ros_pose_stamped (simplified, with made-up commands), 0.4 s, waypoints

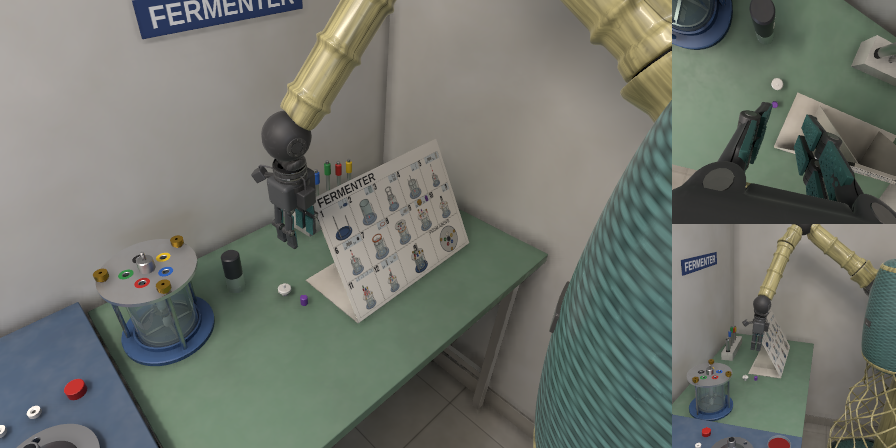R 704 -161 218, 8 -11 -99, -15 -98 10, 42. Base. Camera 208 408 784, 46 -66 -59, -83 -56 -2
pose: {position: {x: 0.7043, y: -0.1614, z: 0.2179}, orientation: {x: 0.995, y: -0.071, z: 0.045, w: 0.052}}
gripper: {position: 0.0420}
base: {forward: 0.0000, left: 0.0000, turn_left: 0.000}

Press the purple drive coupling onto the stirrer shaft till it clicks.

pose: {position: {x: 0.6994, y: -0.1580, z: 0.1724}, orientation: {x: 0.995, y: -0.071, z: 0.045, w: 0.053}}
gripper: {position: 0.0300}
